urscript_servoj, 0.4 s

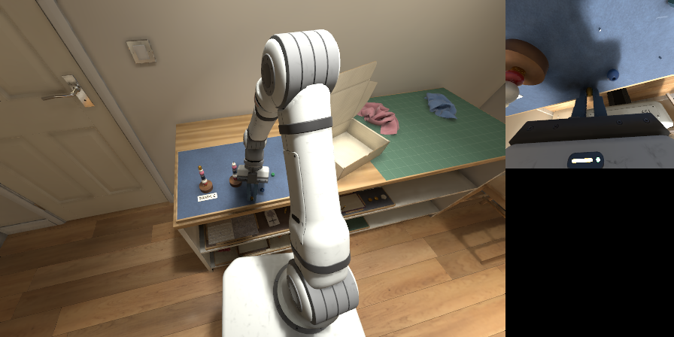R joints -12 31 122 13 56 12, 383 113 819, -49 9 -86, -18 -98 0, 11. Torso joints 429. Camera 0 143 1456, 63 -6 -77, -9 -100 0
servoj([-0.2111, 0.5418, 2.1209, 0.2334, 0.9847, 0.2069])
rq_move(229)
set_torso([0.429])

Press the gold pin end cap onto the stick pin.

servoj([-0.2111, 0.4852, 2.1156, 0.2246, 1.0448, 0.2235])
rq_move(255)
